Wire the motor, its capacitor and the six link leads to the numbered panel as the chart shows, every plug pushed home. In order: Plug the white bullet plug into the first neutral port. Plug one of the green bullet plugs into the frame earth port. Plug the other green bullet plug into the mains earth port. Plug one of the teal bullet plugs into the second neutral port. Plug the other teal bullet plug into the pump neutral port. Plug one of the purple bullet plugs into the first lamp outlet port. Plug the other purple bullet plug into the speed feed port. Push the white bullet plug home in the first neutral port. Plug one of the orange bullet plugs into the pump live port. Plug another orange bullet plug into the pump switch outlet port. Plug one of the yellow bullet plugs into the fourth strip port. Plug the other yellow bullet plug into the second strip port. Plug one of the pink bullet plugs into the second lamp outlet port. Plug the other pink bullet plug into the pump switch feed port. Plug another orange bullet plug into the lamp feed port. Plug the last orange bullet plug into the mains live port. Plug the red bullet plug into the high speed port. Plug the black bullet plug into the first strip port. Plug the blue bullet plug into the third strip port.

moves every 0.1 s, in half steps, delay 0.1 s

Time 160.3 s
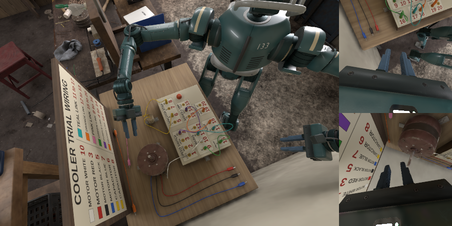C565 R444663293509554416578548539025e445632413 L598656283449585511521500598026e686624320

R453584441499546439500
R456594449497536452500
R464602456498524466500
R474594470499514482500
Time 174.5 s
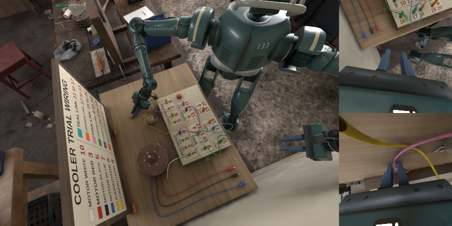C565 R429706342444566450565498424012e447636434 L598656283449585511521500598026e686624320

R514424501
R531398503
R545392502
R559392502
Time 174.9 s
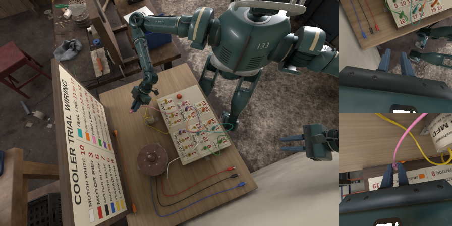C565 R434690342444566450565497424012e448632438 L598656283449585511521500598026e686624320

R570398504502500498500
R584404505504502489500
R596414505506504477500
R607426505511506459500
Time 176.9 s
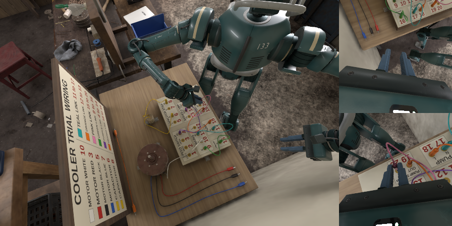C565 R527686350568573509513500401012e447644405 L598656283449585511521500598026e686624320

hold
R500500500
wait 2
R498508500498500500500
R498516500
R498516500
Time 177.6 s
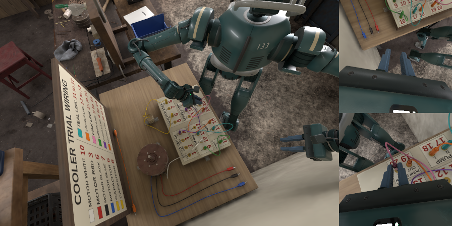C565 R527688350567574508513499401012e447644405 L598656283449585511521500598026e686624320

R500510500500500502500
R500510500
R500508500
R500508500
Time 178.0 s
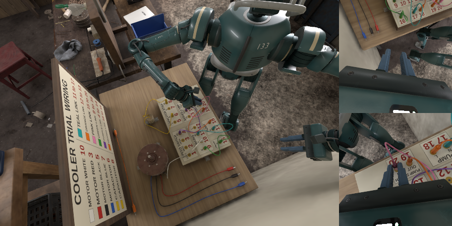C565 R527690350567574508513499401012e447645405 L598656283449585511521500598026e686624320

hold
hold
hold
R500510500
R500518498
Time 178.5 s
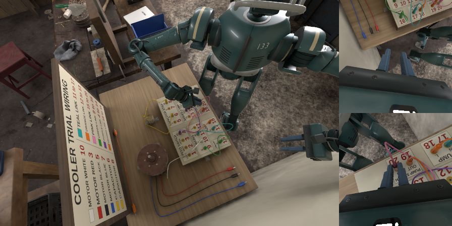C565 R527690350567574508513499401012e447645405 L598656283449585511521500598026e686624320

R500522498
R500522498
R500524498
R500520498
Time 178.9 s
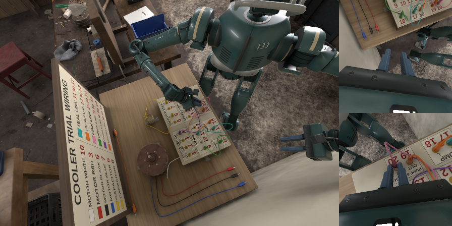C565 R527693350567573509513499401012e448646405 L598656283449585511521500598026e686624320

hold
hold
R500512500
R500504500
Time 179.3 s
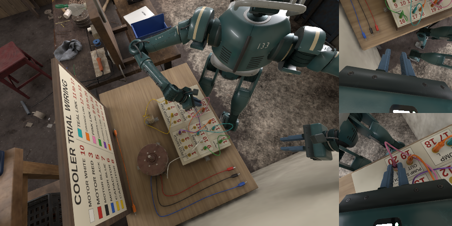C565 R527693350568573509514499401012e448646405 L598656284449585511521500598026e686624320

R500502500
hold
hold
hold
R500502500500500500513
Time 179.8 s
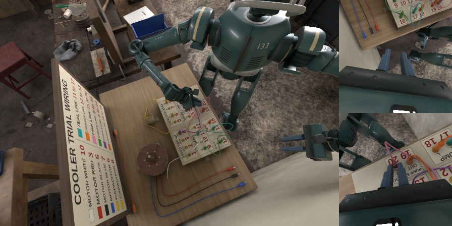C565 R527693350567574508513499401012e448646405 L598656283449585511521500598026e686624320

hold
hold
hold
R498494498
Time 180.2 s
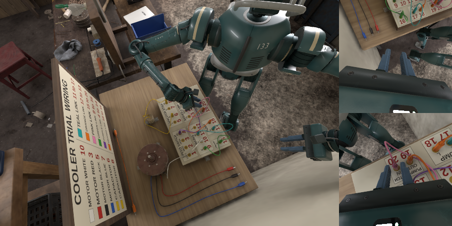C565 R527693350567574508513499401025e448646406 L598656283449585511521500598026e686624320

R483462497
R467426496498500502500
R459402495496498511500
R454390492493496519500e492446499
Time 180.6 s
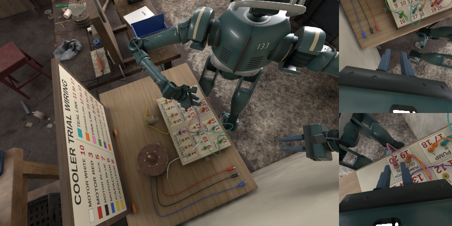C565 R523685349567574508513499401025e447643407 L598656283449585511521500598026e686624320

R443392486491496528500
R427398480490496532500
R410414475489496539500
R395436470489494541500
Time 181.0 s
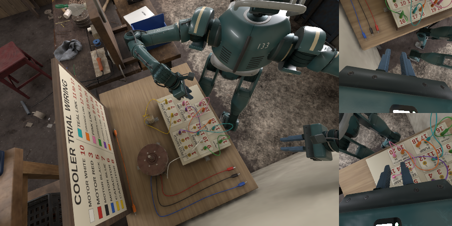C565 R510662346551586503516494401025e446631406 L598656283449585511521500598026e686624320

R380458464488494545500
R373478462486494547500e501476496
R371496460486494549500e502478498
R369510460488494549500
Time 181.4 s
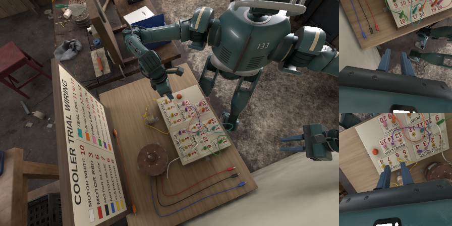C565 R486651338521598496522491403025e446625404 L598656283449585511521500598026e686624320

R369522460489494551500
R371532460489494551500
R371542460489494551500
R376550463490494548500
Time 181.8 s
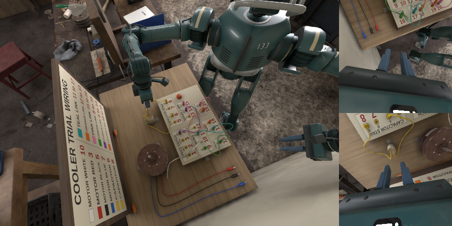C565 R458655330486598487529492405025e446624404 L598656283449585511521500598026e686624320

R380560464492494546500
R384568466492496544500
R390578467493496538500
R399588469494496534500
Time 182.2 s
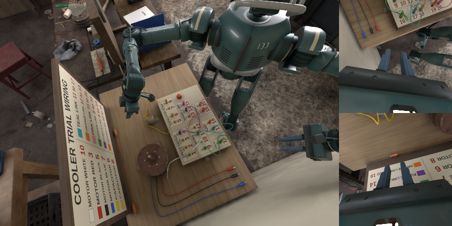C565 R433666322455587480534496406025e446629405 L598656283449585511521500598026e686624320

R414594475496496525500e503526491
R429598480497498517500
R453592486
R474582490
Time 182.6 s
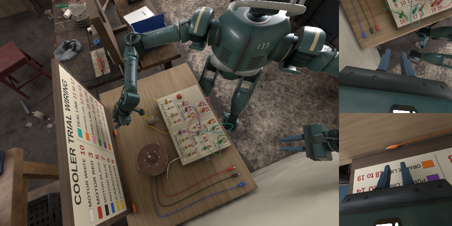C565 R414685317441577477536500407025e446635403 L598656283449585511521500598026e686624320

R487550496500498502500
R496520499
hold
hold
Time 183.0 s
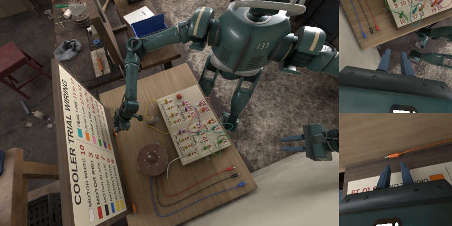C565 R410696315440576477537500407025e447639401 L598656283449585511521500598026e686624320

R490524500500500500521
R480546500
R481548497
R487534494
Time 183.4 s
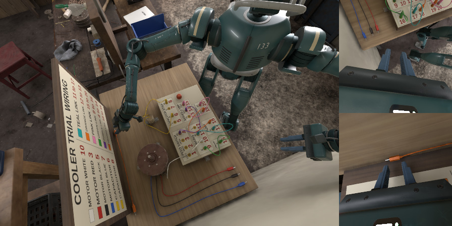C565 R408701315440576477537501407036e448641400 L598656283449585511521500598026e686624320

R491524495
R493516497
hold
R500502500
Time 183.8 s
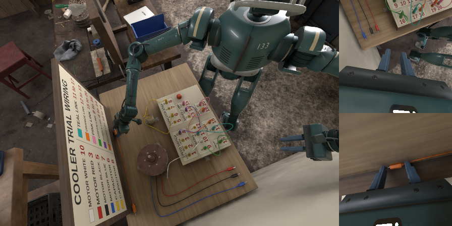C565 R405707314440576477537501407046e449643398 L598656283449585511521500598026e686624320

hold
hold
R500500500500500500460
R500500500500500500460
R500500500500500500460
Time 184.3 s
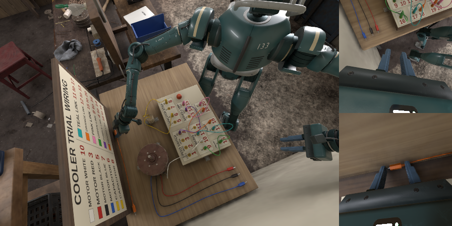C565 R405707314440576476537501407042e449643397 L598656283449585511521500598026e686624320

R500500500500500500490
R500500500500500500490
R500500500500500500490
R500500500500500500490
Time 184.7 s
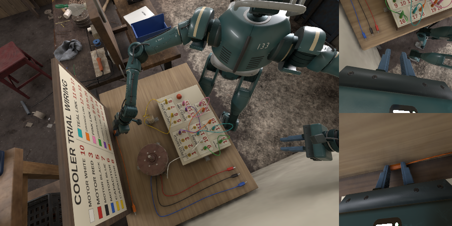C565 R405707314440576476537501407027e449643398 L598656283449585511521500598026e686624320

hold
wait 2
R510484533
R522470567
R523472597
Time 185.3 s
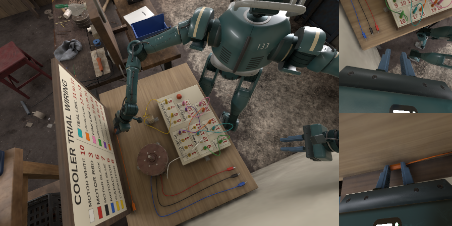C565 R407705319440576476537501407027e448642400 L598656283449585511521500598026e686624320

R524486614
R521498620
R521504618
R519522596
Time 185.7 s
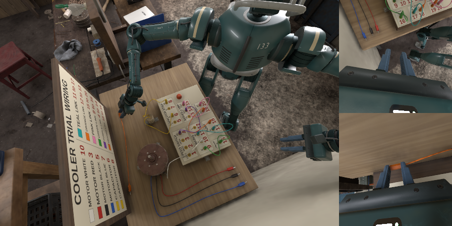C565 R412702343440576476537500407027e446637423 L598656283449585511521500598026e686624320

R512534569
R507526537
R502510514
hold
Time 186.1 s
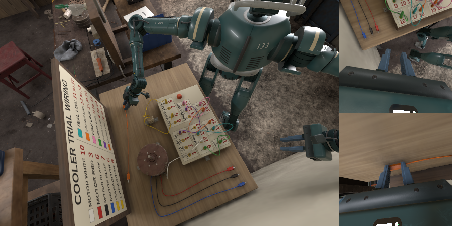C565 R414706355440576476537500407027e448634436 L598656283449585511521500598026e686624320

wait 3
R498502500
hold
hold
R500502500500500500512
hold
hold
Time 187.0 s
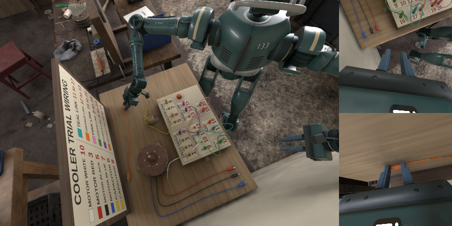C565 R414706355440576476537501407030e448634436 L598656283449585511521500598026e686624320

hold
R500498500
R504486501
R509474505
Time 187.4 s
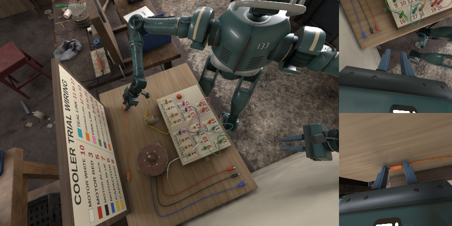C565 R414706355440576476537501407039e448634436 L598656283449585511521500598026e686624320

R513466506
R513464506
R513464504
R511470504
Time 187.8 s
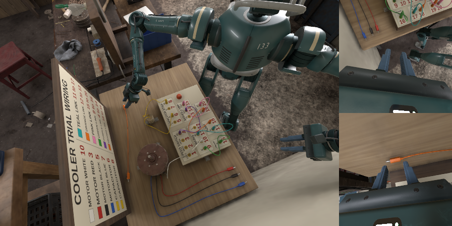C565 R417699356440576476537500407039e448632439 L598656283449585511521500598026e686624320

R507482503
hold
R500500500
hold
R500494500500500500487
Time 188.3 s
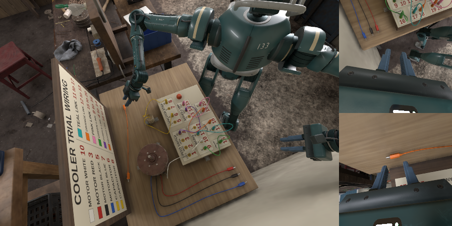C565 R418696357440576476537501407039e449631440 L598656283449585511521500598026e686624320

R500462498500502498500
R500424498501506496500
R500398498503520491500
R499384496501536486500
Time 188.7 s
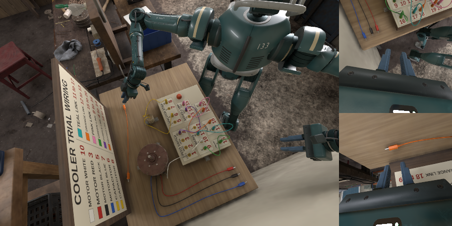C565 R418685357440578479534500406026e449630442 L598656283449585511521500598026e686624320

R497378494503552483500
R497382494505560483500e478490412 Le498500500
R501410494506550489500
R499440496505536495500
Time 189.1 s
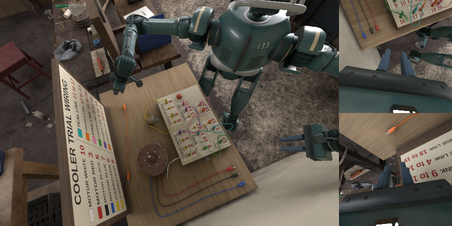C565 R418660356447585502496500400026e446629430 L598656283449585511521500598026e686624320

R498458498504528497500
R499462496504526499500e497480460 Le498500500
R499460494504526499500e502456463
R497460494504526499500e505436471
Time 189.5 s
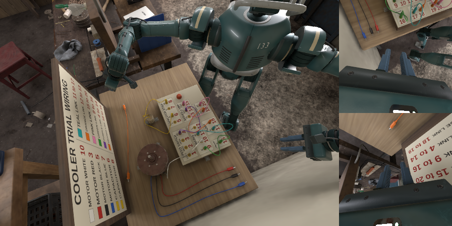C565 R418651355451586515475503403026e445626419 L598656283449585511521500598026e686624320

R492482491509544503500e510432452
R489512482513564506500e516436420
R488558480517574513500e521458403
R492596487518574519500e519502401
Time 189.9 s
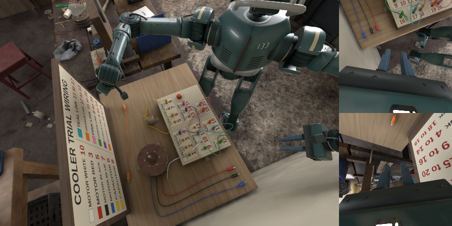C565 R416650352459583539441509420026e447612407 L598656283449585511521500598026e686624320

R493618495518566523500e518538405
R497624494516554523500
R499620494514542522500
R499616496511530518500
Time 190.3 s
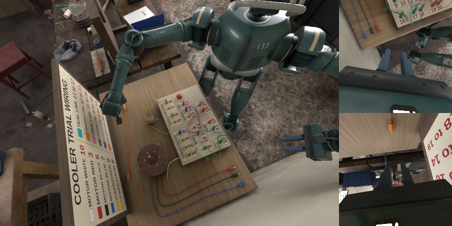C565 R415675351471569566410504456026e452617386 L598656283449585511521500598026e686624320

R498600498506514511500
R500582498501504504500
R500552500
R500520500
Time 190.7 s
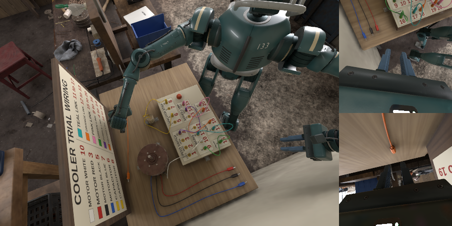C565 R415695350473564572406500466026e457632375 L598656283449585511521500598026e686624320

hold
hold
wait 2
R500498498
hold
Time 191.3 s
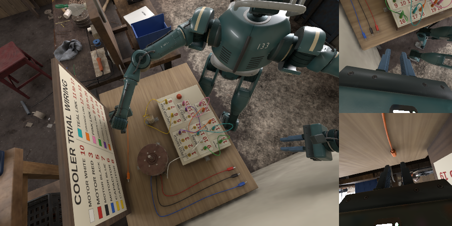C565 R415696350473565571406499465026e457633375 L598656283449585511521500598026e686624320

hold
hold
R499514506
R496526513502500500500
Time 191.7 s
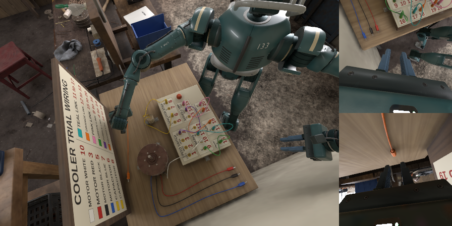C565 R415696350473565571406499465026e457633375 L598656283449585511521500598026e686624320

R495532517
R495532515
R495532515e500508500
R495530515e500508500
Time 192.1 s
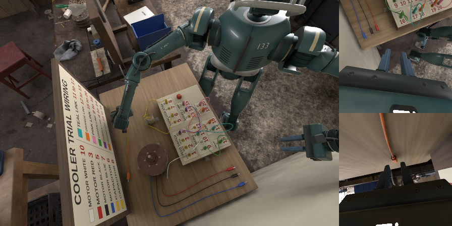C565 R414703354473564572406500465026e457637376 L598656283449585511521500598026e686624320

R495522509
R497514507
R499506504
R500502502
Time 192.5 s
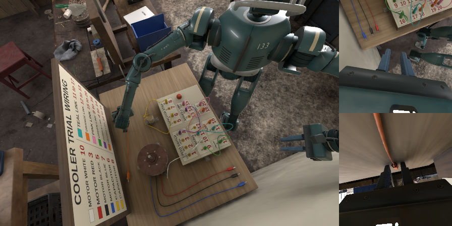C565 R413707356473564572406500465026e457638376 L598656283449585511521500598026e686624320

hold
hold
R500502502500500500474
hold
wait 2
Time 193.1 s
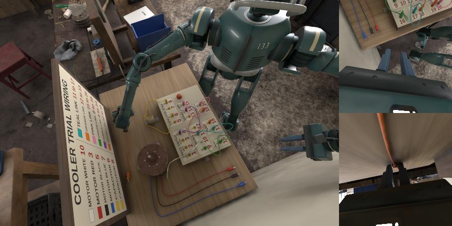C565 R413707356473564572406500465013e457638376 L598656283449585511521500598026e686624320

R498502500
hold
hold
hold
R498474513
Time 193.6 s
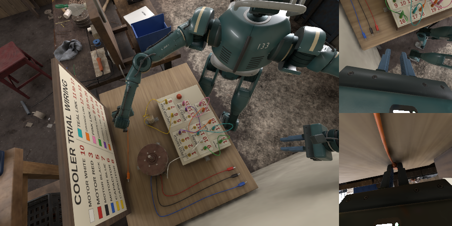C565 R413707356473564572406500465012e457638376 L598656283449585511521500598026e686624320

R495444529
R495428552498496490500
R500428569498494480500
R508434580499490470500
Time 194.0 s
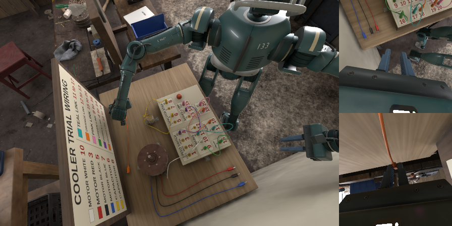C565 R412696364474566571407504463012e451631386 L598656283449585511521500598026e686624320

R517438586498486464500
R532444580495484462500
R544448567495484460500e497476598
R556452551495482460500e503470577
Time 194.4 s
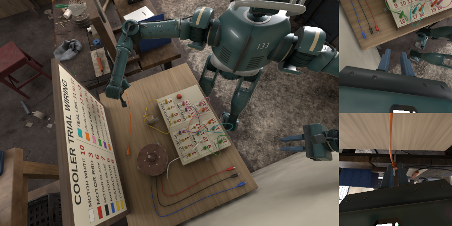C565 R417683381485574566416525453012e445623411 L598656283449585511521500598026e686624320

R569456534493480459500e509462561
R579460522490480455500e511460551
R592464504487478451500e509474537
R603468484482472446500e506484521
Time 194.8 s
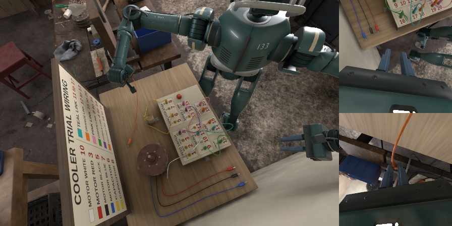C565 R433674387500581559436545438012e446616426 L598656283449585511521500598026e686625320

R606472467480468445500e501498506
R605476453476468443500e498504490
R602482443474468446500e496500480
R600484435471468448500e497492470
